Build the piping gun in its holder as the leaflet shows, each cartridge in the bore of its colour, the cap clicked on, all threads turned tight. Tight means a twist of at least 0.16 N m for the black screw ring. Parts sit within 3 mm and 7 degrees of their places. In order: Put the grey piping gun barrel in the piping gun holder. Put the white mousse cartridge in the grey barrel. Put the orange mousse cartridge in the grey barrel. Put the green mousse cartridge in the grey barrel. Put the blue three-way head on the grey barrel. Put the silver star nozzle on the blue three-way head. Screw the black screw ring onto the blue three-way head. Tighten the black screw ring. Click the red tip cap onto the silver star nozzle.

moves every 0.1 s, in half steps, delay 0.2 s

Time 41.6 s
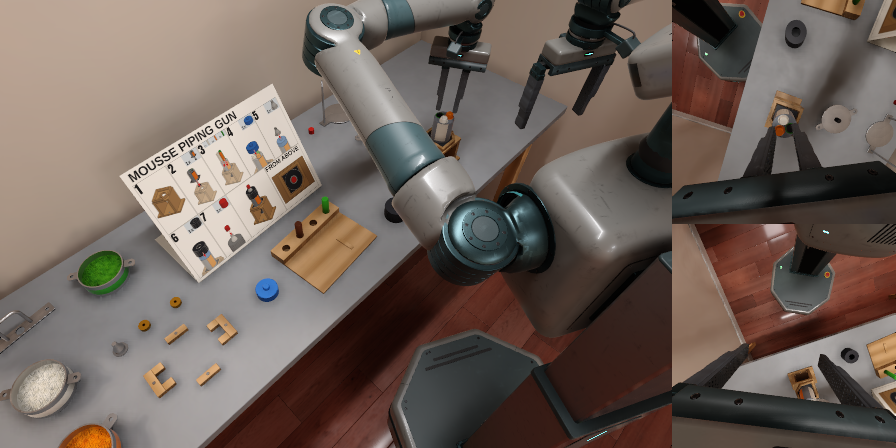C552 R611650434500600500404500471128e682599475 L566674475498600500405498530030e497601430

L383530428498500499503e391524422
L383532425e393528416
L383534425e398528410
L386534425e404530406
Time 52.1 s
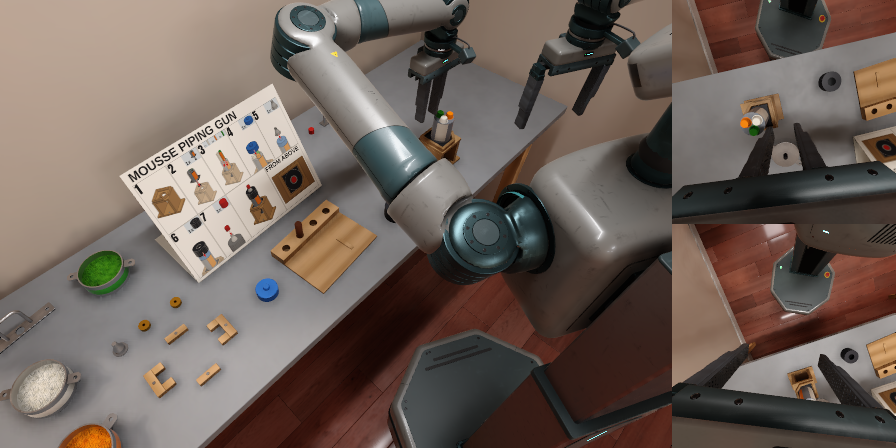C552 R610650434500600500404500471128e682599475 L551674467499600499424499436037e483596419

L404530399500510500500
L401530399500510500504
L401530399499508502500e416534391
L401530399497508500504e421532382
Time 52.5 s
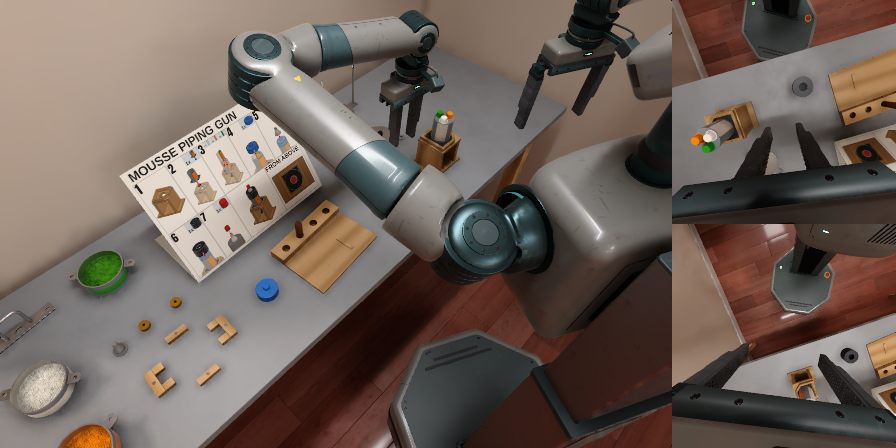C552 R610650434500600500404500471128e682599475 L535679451499600500420499439044e466600403

L403530401499508502500
L404530399499510502504
L404530399500510500500
L404530399498510499503
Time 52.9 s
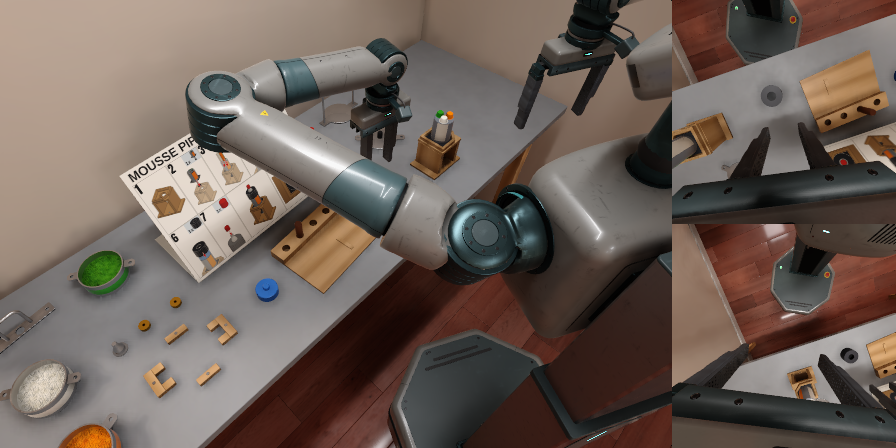C552 R610650434500600500404500471128e682599475 L519684435499600500418499443052e453605384

L404530399500508500500
L404530399499508502504
L403530401499508502500
L405530402499510502504
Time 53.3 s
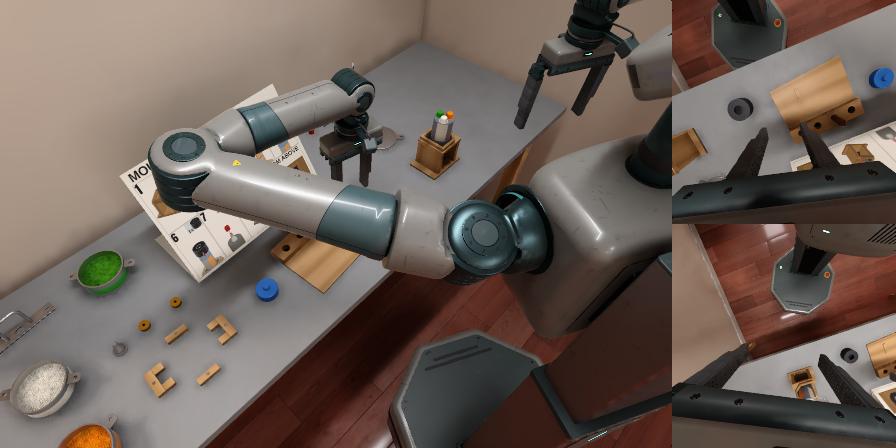C552 R610650434500600500404500471128e682599475 L503689420500600500415500448059e443614360

L403530401499510502500
L404530399499510502503
L404530399499508502500
L406530400499508502504
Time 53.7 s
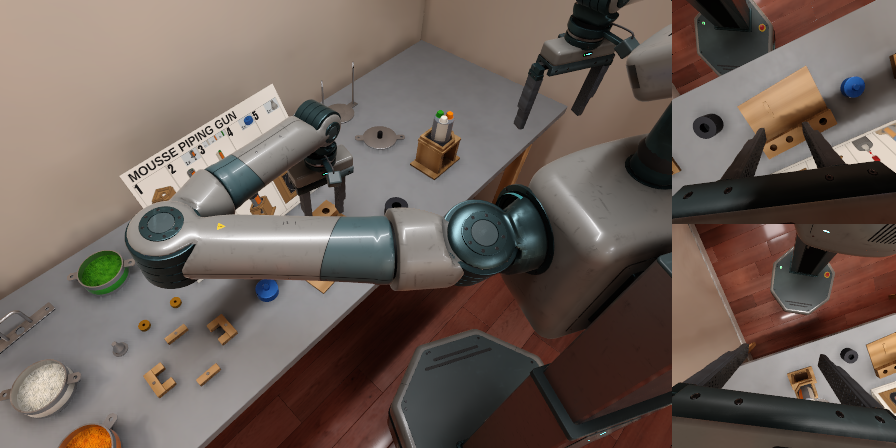C552 R610650434500600500404500471128e682599475 L487694404500600500412500452067e440624334

L405530402499508502500e541558358
L405530402499508502503e547558366
L406532403500508500500e554560376
L414534409500508500500
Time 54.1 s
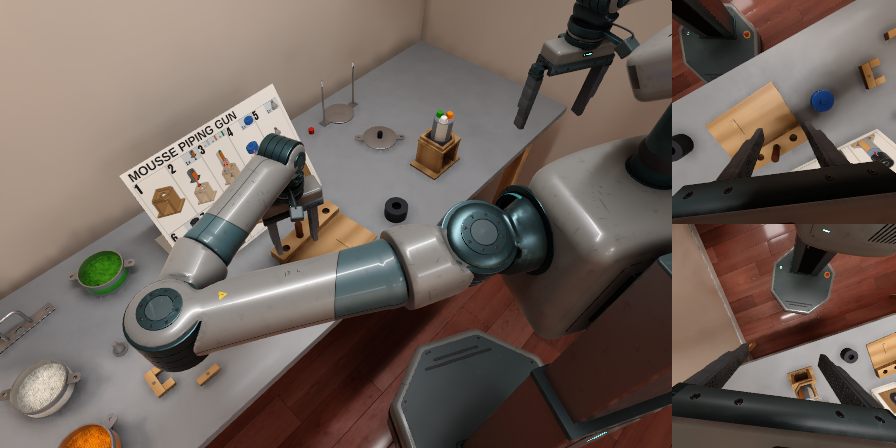C552 R610650434500600500404500471128e682599475 L472700388500600500410500457074e445633308

L437538431
L461542456499504502500
L484532479
hold
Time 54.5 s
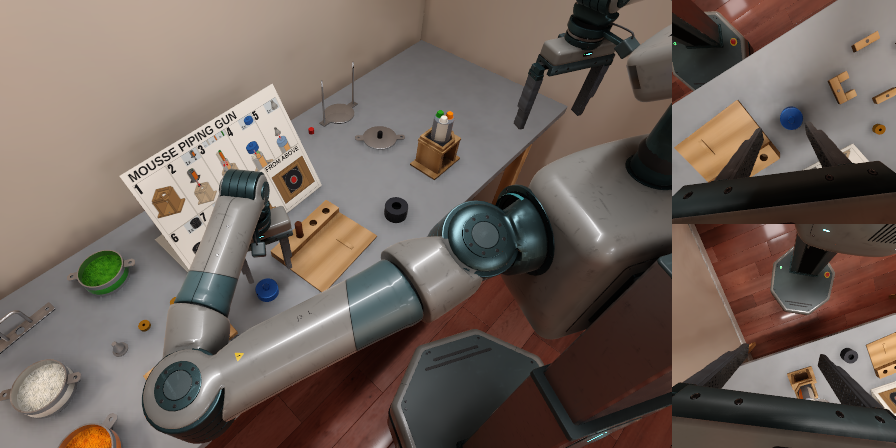C552 R610650434500600500404500471128e682599475 L456706373501600500408501461077e454642288

hold
hold
hold
hold
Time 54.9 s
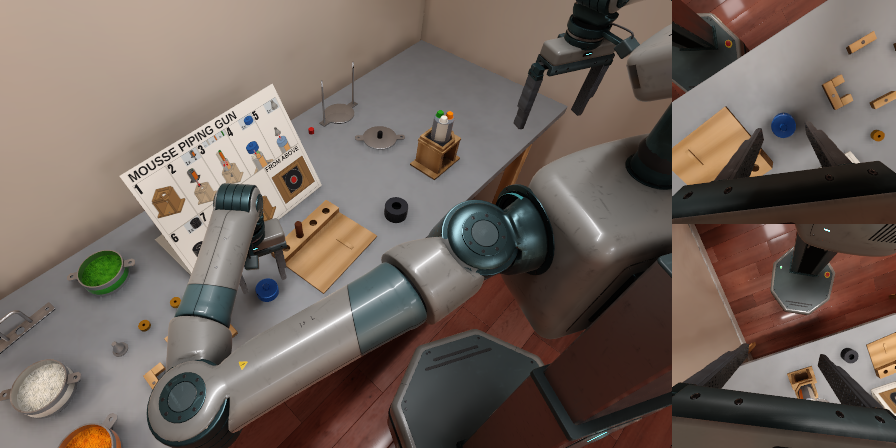C552 R610650434500600500404500472128e682600475 L455710372500600500408500461077e454642287

L501498498
L501504498
L501516498
L503530500
L502542501
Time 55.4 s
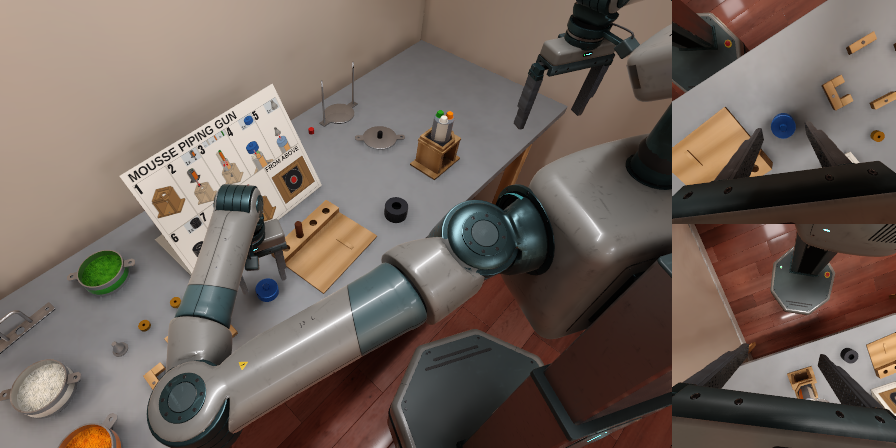C552 R610650434500600500404500471128e682599475 L455710372500600500408500461077e454642287

L502546501502500501500e498504506
L502544501
L503532500
L503518500
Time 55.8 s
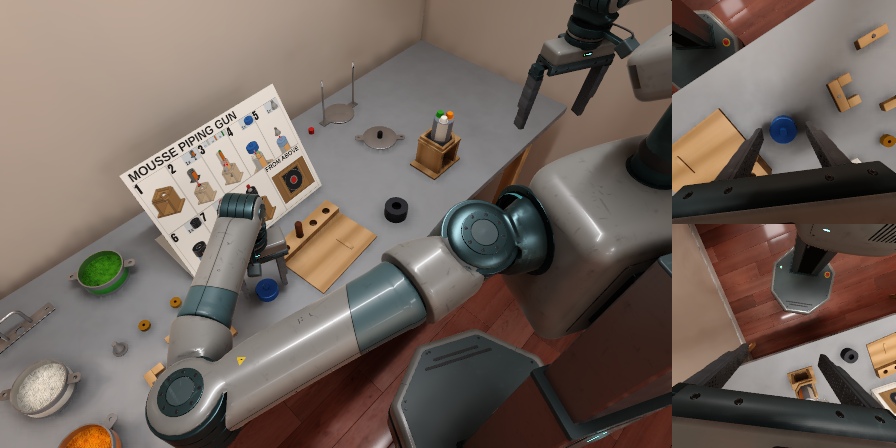C552 R610650434500600500404500471128e682599475 L455717372500600499408500461077e454642288

hold
hold
hold
L501498498500500500469
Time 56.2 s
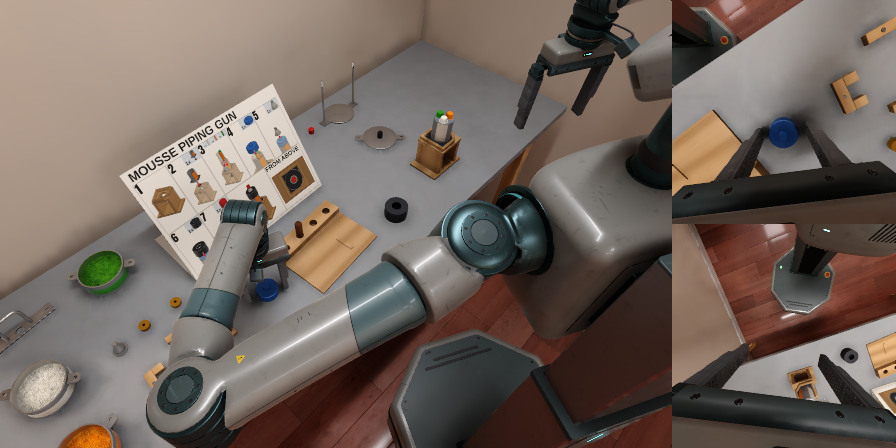C552 R610650434500600500404500471128e682599475 L455720372500600500408500461077e454642288

hold
hold
hold
L503494500
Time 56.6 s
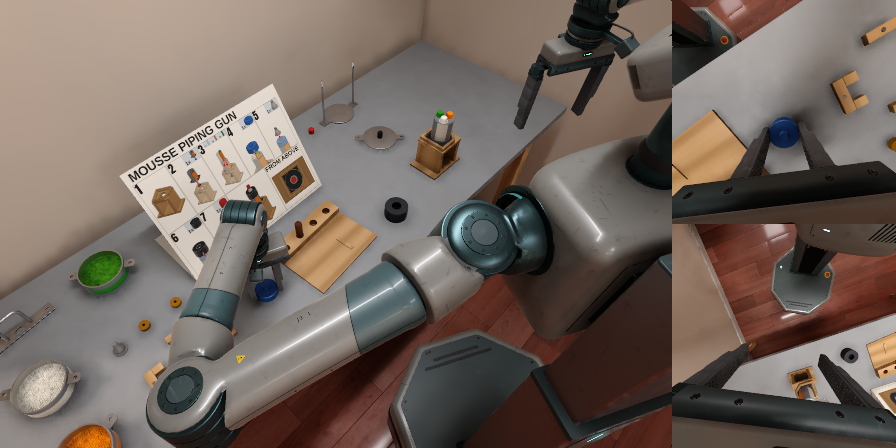C552 R610650434500600500404500471128e682599475 L455720372500600500408500461051e454642288

L504476501500500500494
L512454504498502496500
L527426517496502486500
L547404531491502472500
L564390545489502463500e462476572
L576384552487502456500e458470590
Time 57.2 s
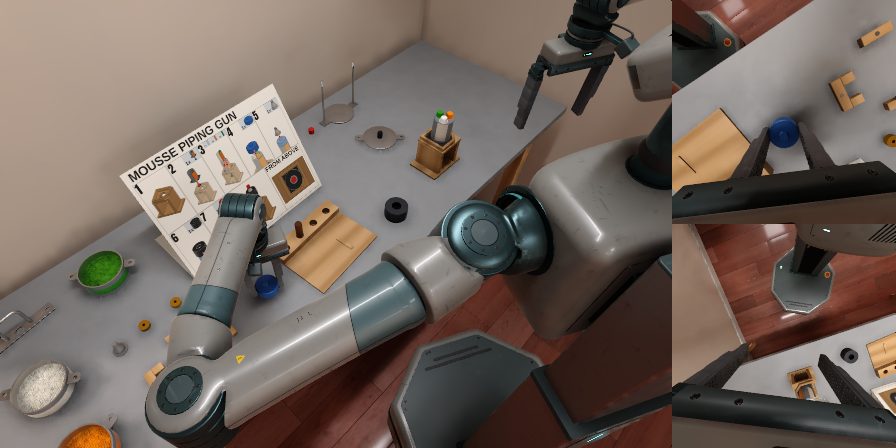C552 R610650434500600500404500471128e682599475 L456715373502600499408502462051e453641289

L581382556485502452500
L585382557485502449500
L585380557485502449500
L585378557486502450500
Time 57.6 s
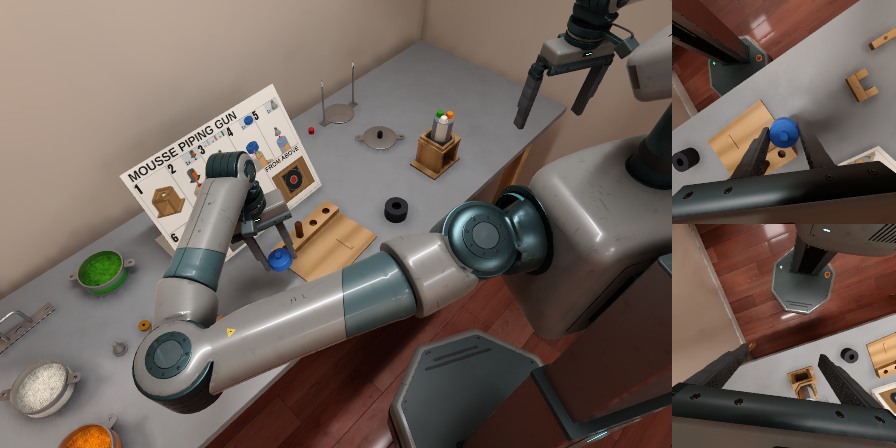C552 R610650434500600500404500472128e682599475 L467698381524597493410519462051e447637301

L583378557486502450500
L583378557486502450500
L581380556486500450500
L575384553487500453500
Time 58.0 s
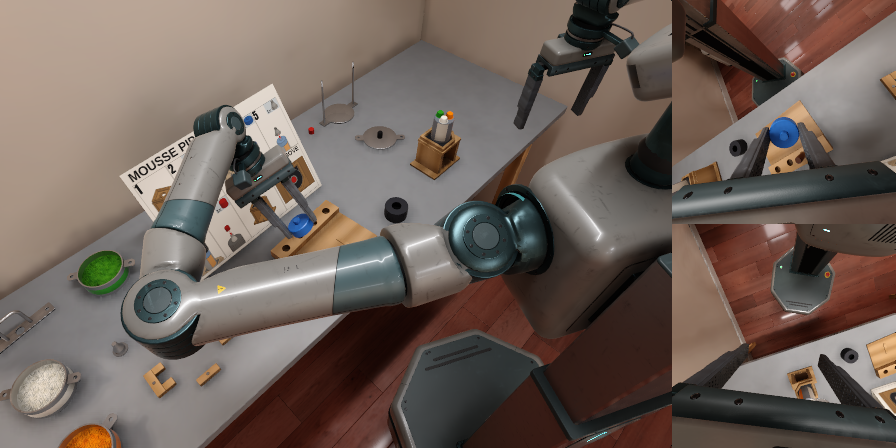C552 R610650434500600500404500471128e682599475 L480679390549586485417540460051e442629316

L564402545489500460500
L550424533491502470500
L532452521495500481500
hold
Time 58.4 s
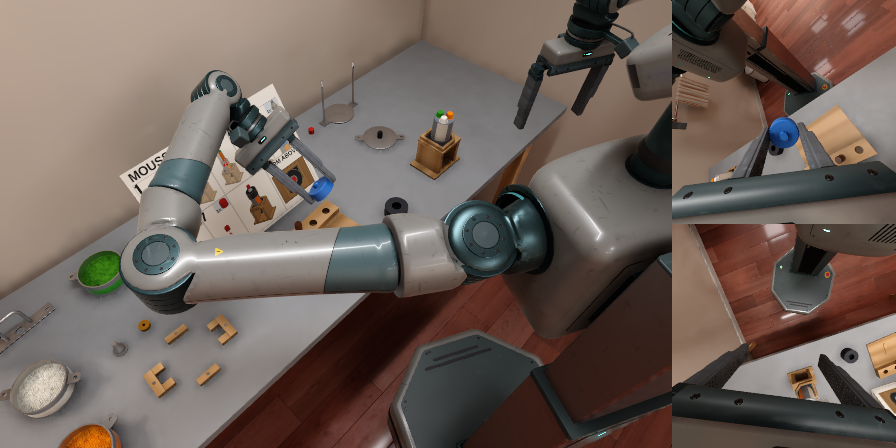C552 R610650434500600500404500471128e682599475 L491661399569569479430557457051e440624329

hold
hold
hold
hold
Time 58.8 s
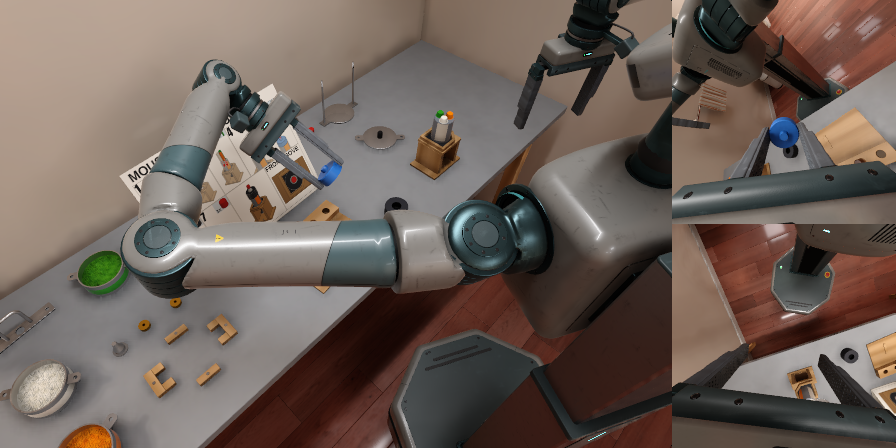C552 R610650434500600500404500471128e682599475 L495655402574563477435561456051e440622332

hold
hold
L507498498
hold
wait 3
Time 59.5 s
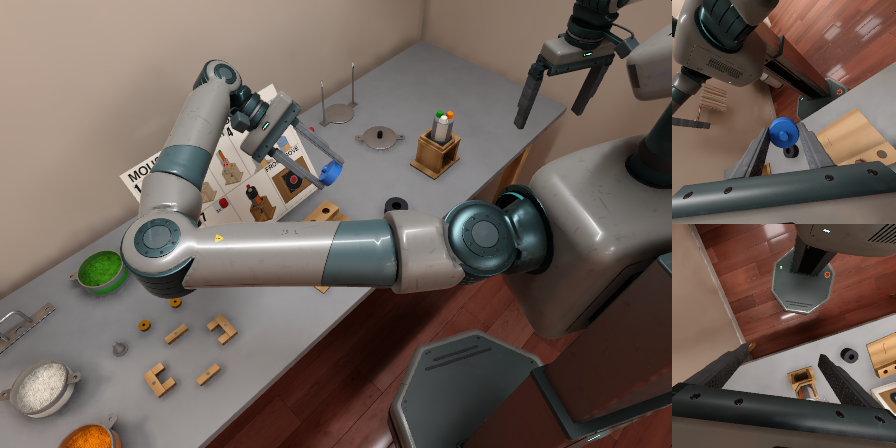C552 R610650434500600500404500471128e682599475 L495655402574563477435561456051e440622333

L516502513502500504500e500488516
L531506528502500510500e500478531
L555510553506500518500e502466558
L574514571507498523500e504460578
L588518585509498528500e509452597
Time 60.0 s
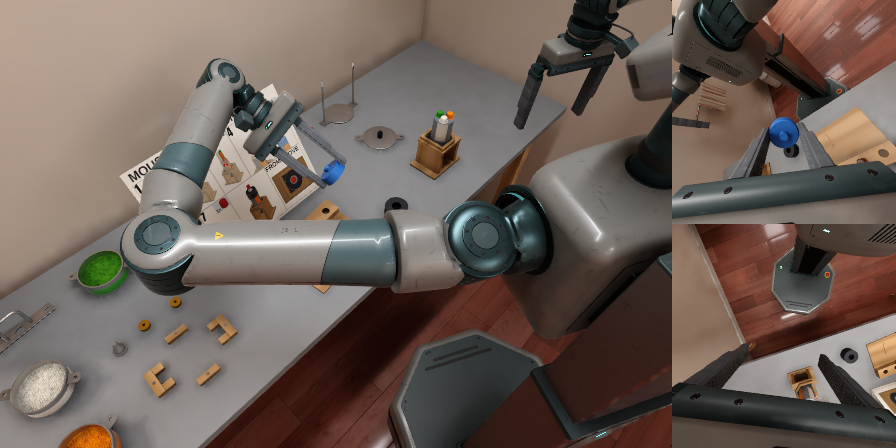C552 R610650434500600500404500471128e682599475 L497656403573564477434561456051e440621334

L595520593509496530500e516446614
L598522595510496532500e524442623
L600520596512496533500
L601520598512498533500
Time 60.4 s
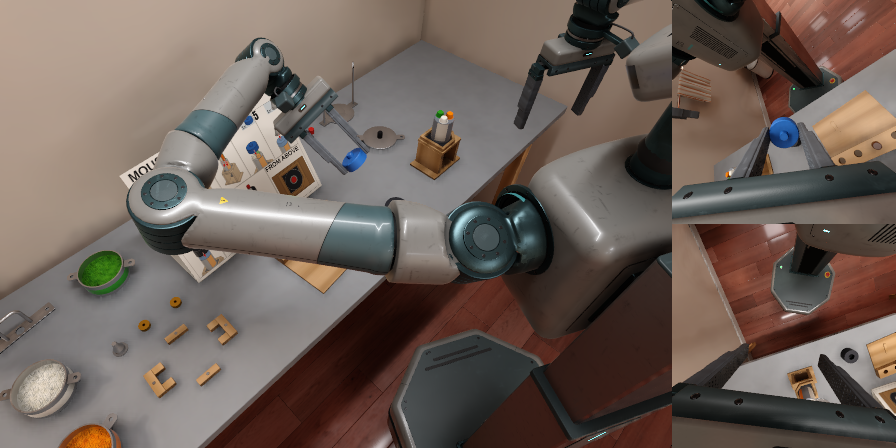C552 R610650434500600500404500472128e682599475 L509659416563575480426552458051e441614348

L601520598512498533500
L600520599510498532500e566434644
L600520599510496532500e580430642
L600518599512496533500
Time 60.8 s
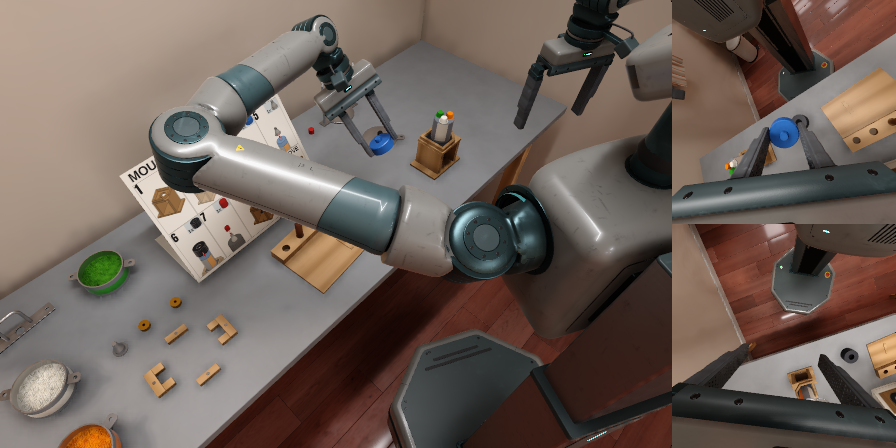C552 R610650434500600500404500471128e682599475 L525662431549586485417539460051e447604369

L600518599512496533500
L598518598512498533500
L597518599512498533500
L597516599512498533500e639452624
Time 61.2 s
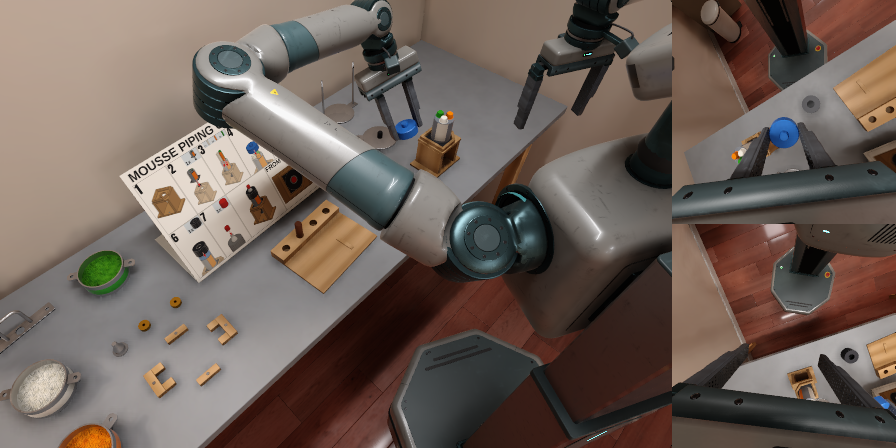C552 R610650434500600500404500471128e682599475 L540666447533594490412526460051e461593392

L597516599510496532500e648458615
L594516594510496532500e652466605
L587520586510498529500e646480593
L565530566508498522500e613496571
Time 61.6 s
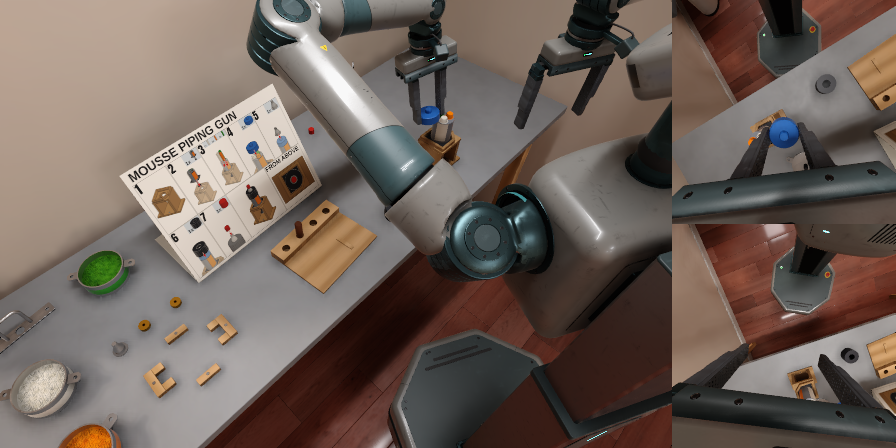C552 R610650434500600500404500471128e682599475 L555669463515599495409512460051e482585412

L541536541507500513500
L519530518
hold
hold
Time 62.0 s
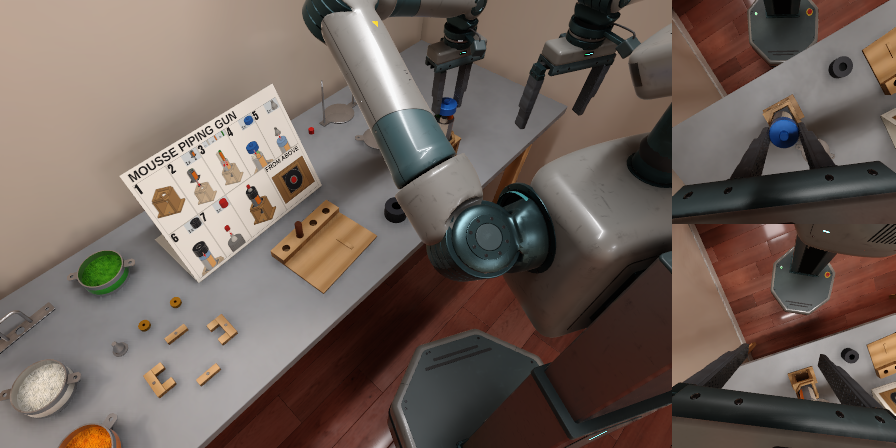C552 R611650434500600500404500471128e682599475 L567673475501600499409501459051e502582425

hold
hold
hold
hold
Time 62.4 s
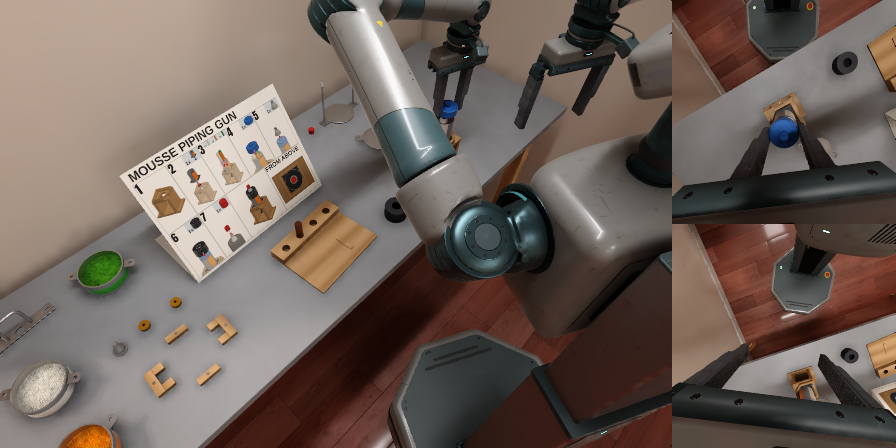C552 R610650434500600500404500471128e682599475 L568676476501600500409501459051e503583426

L498498499
L497498497
L495498496
L497498497
hold
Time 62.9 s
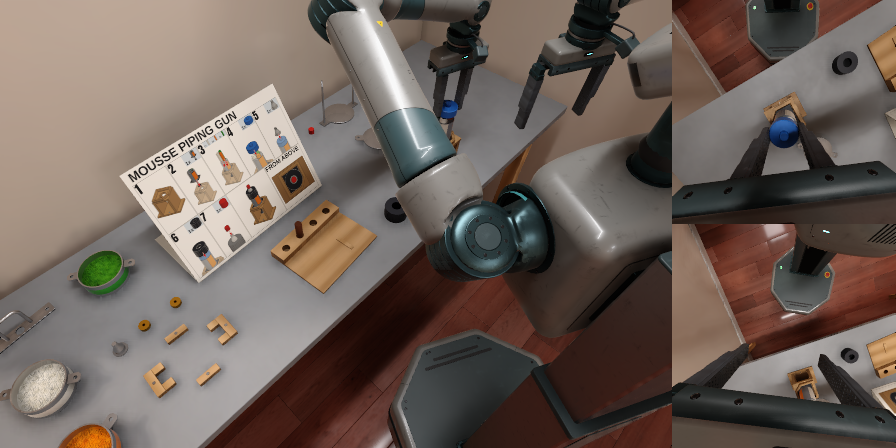C552 R610650434500600500404500472128e682599475 L568676476501600500409501459051e503583426

hold
L498504499
L498510499
L498516499
L500518497
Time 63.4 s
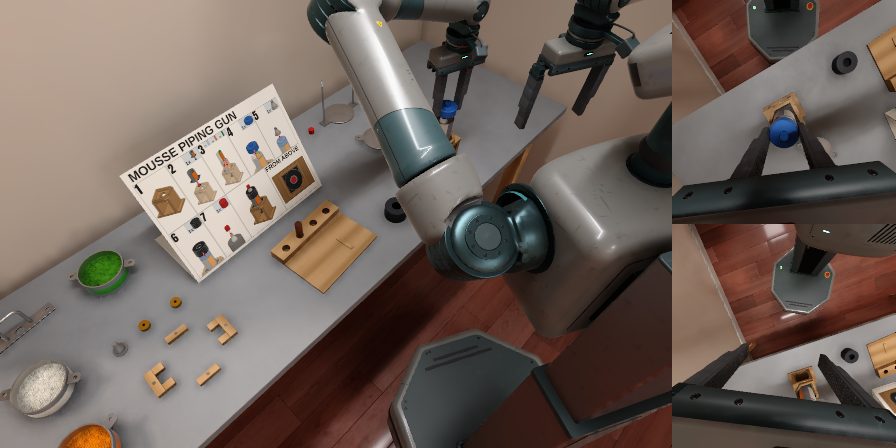C552 R610650434500600500404500471128e682599475 L567676476501600500409501459051e503583426

L500520497
L500518497
hold
hold
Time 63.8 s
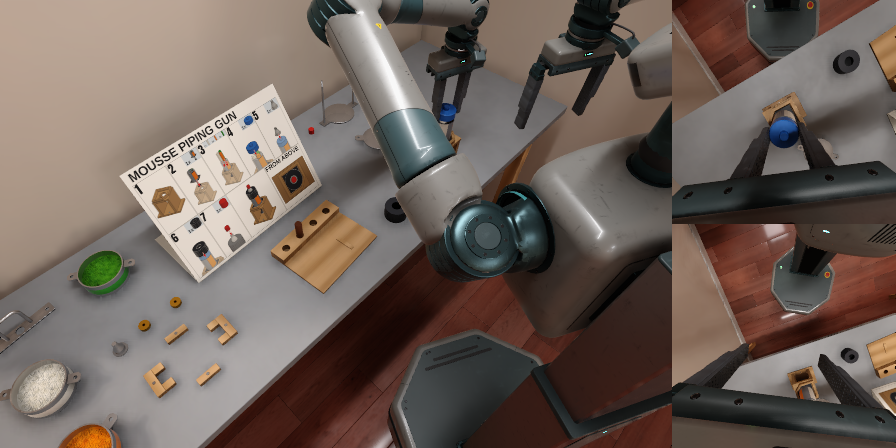C552 R610650434500600500404500471128e682599475 L567679476501600500409501459051e503586427

hold
L500500497
hold
hold
hold
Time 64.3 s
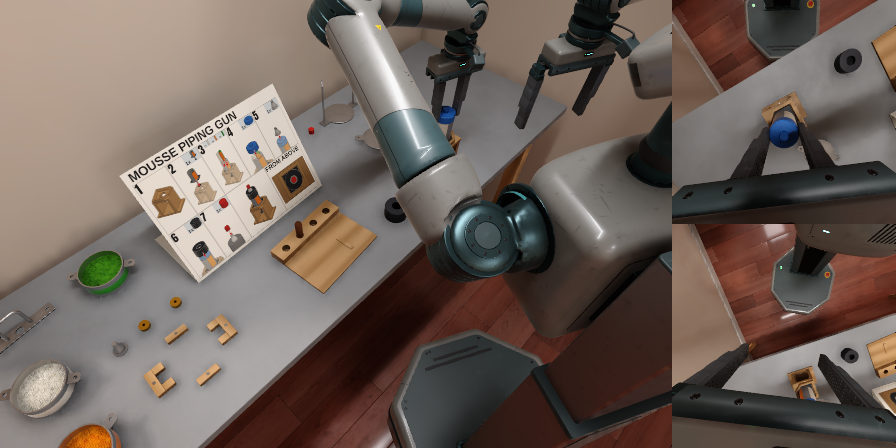C552 R610650434500600500404500471128e682599475 L567680476501600500409501459051e503586427

L500500497500500500515
hold
hold
hold
L500494497
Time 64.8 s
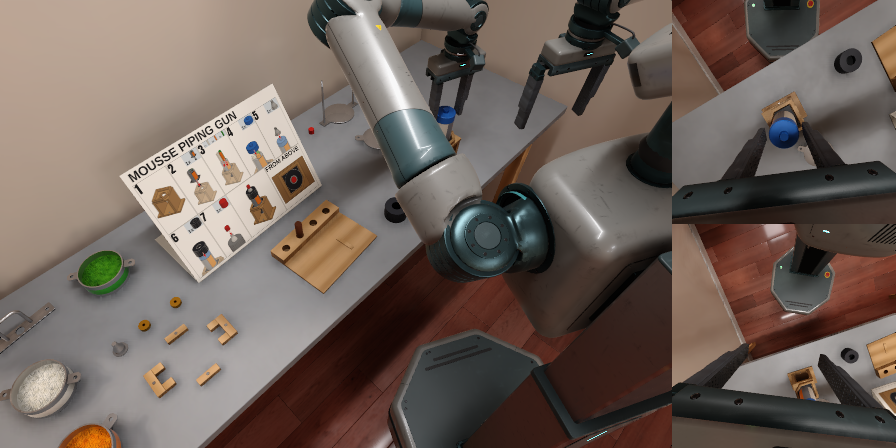C552 R610650434500600500404500471128e682599475 L567681476500600500409500459066e503586427

L500478497
L495458496
L478436482500502500500e483470473
L457428468e460464457
L429450445e433472443
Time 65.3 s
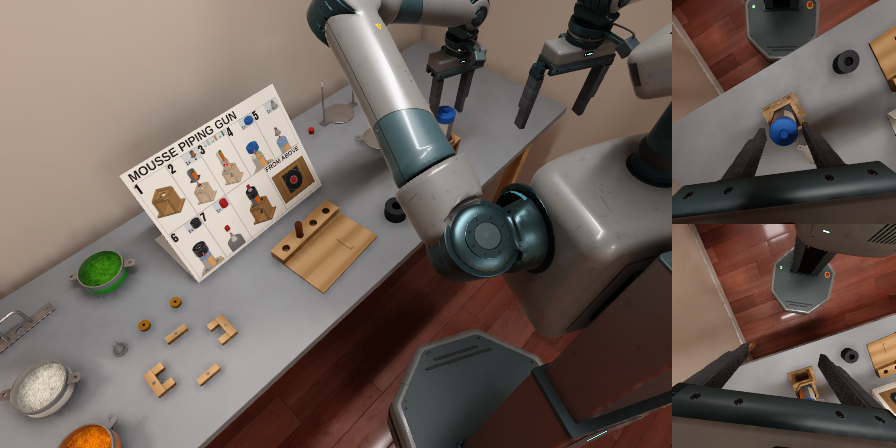C552 R610650434500600500404500471128e682599475 L567677476500600500409500459066e503585427

L406478429500502500497e412486434
L391504419500502500497e400500426
L386516415498504499500e397510421
L386520412
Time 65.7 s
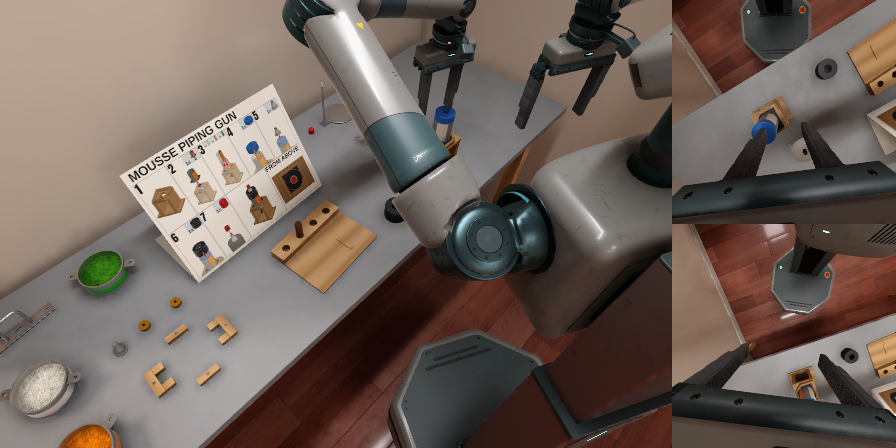C552 R610650434500600500404500471128e682599475 L556670468500600500408501461063e493580418

L386520412499504502500
L389520412
L389520412499504502500
L389520412e411532394
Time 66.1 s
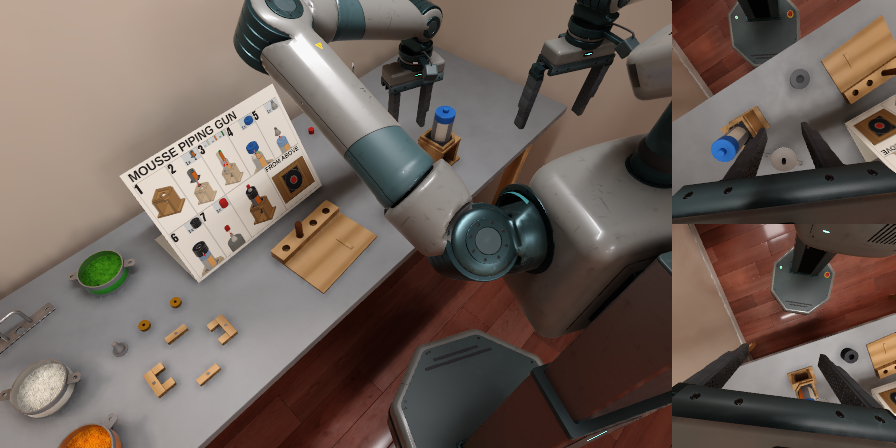C552 R610650434500600500404500471128e682599475 L537673455501600500407501462063e476581404

L387520414e416536388
L387520414499502502500e421540384
L387520414499504502497e426548378
L389520415e426566373
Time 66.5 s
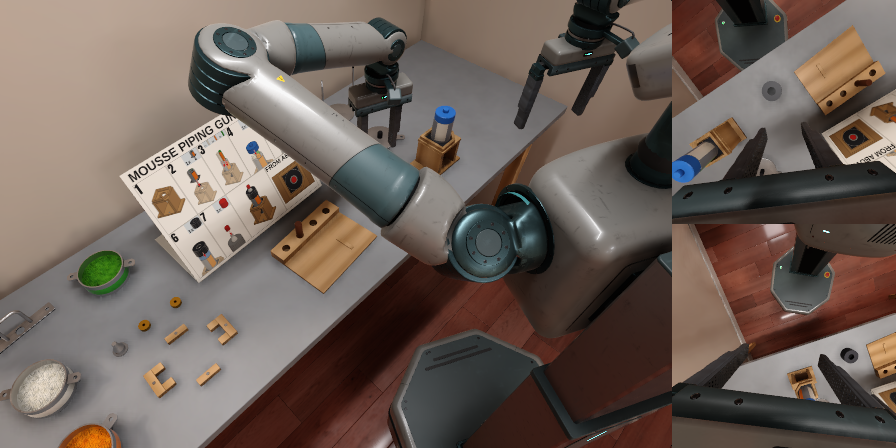C552 R610650434500600500404500471128e682599475 L517677440501600500407501464063e458588382

L390520413e429586368
L387520414499502502500e441588367
L387520414499504502500
L387520414
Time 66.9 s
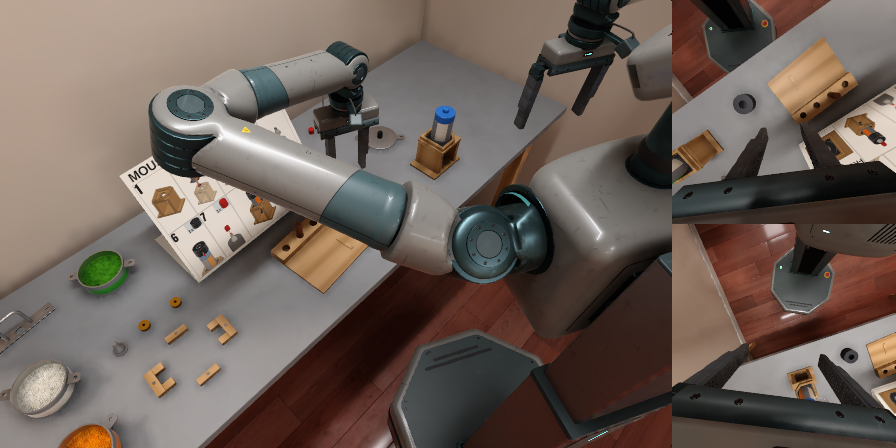C552 R610650434500600500404500471128e682599475 L501680428501600500406501465060e448596366

L390520413499504502500
L389520415
L389520415499502502497
L387520414499502502497
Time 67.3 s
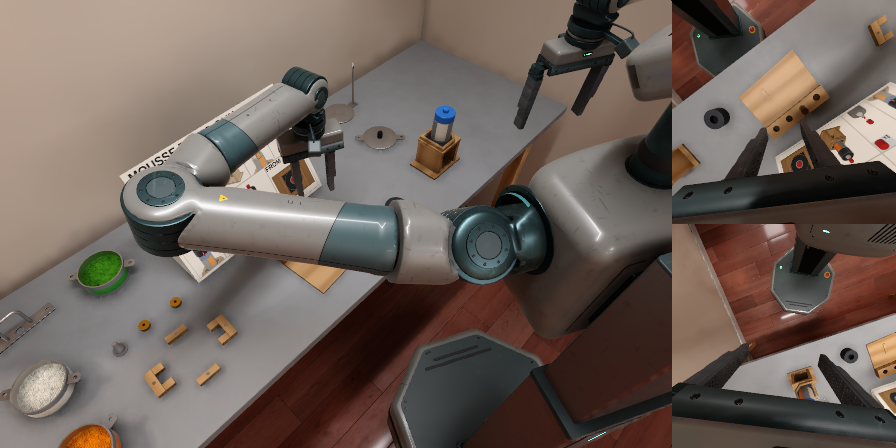C552 R610650434500600500404500471128e682599475 L482684414501600500405501467060e441611342

L387520414
L387520414497504503500
L386518415
L386518415
